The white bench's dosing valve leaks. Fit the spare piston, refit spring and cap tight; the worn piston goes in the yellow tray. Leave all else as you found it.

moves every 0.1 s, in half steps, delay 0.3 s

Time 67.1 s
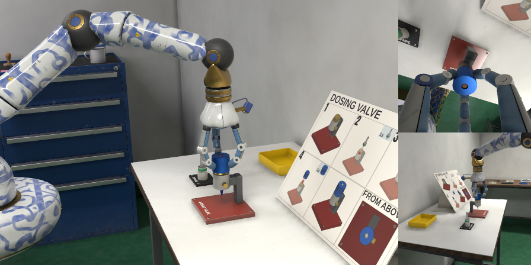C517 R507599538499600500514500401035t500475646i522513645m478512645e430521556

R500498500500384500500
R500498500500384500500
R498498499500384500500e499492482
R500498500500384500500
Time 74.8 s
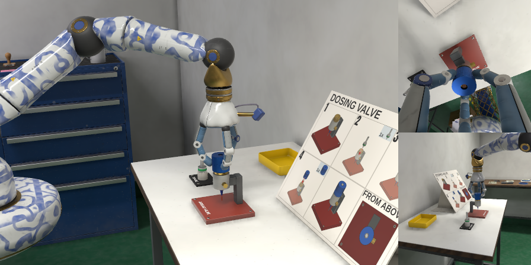C517 R507599537499600500441500419035t500474646i521513646m478513646e431525561

R497496500502384501500
R497498500502384501500e498488480
R496496499500384500500
R497496498500384500500
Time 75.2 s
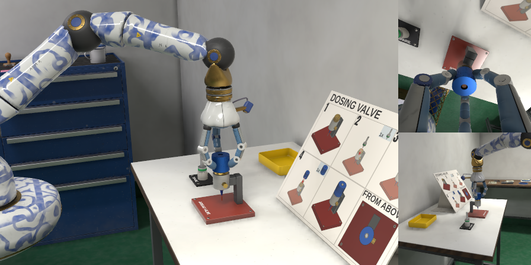C517 R507598537499600500525500403035t500474646i521513646m478513646e430521556

R497498498502384501500
R497496498502384501500
R497496498500384500500
R498496499500384500500
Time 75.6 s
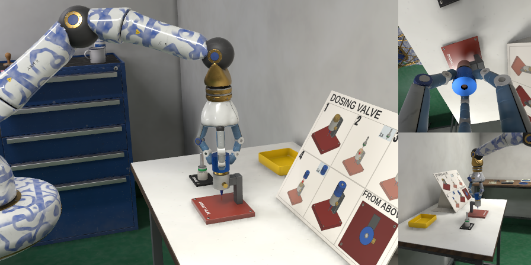C517 R507598538499600500591501458035t500475646i521513646m478514646e429518552

R498496499502384501500e501496480
R500496497502384501500
R500496497500384500500
R500496497500384500500
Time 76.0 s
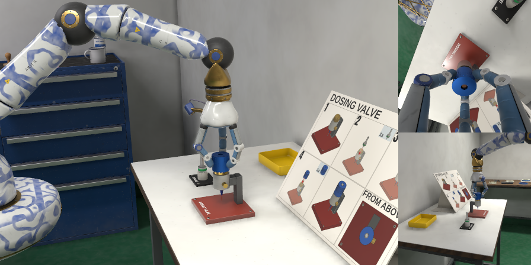C517 R507598538499600500590501544035t500475646i521513646m478514646e429516546

R500496497500384500500
R498496499500384500500
R498496499501384498500
R501496498501384498500
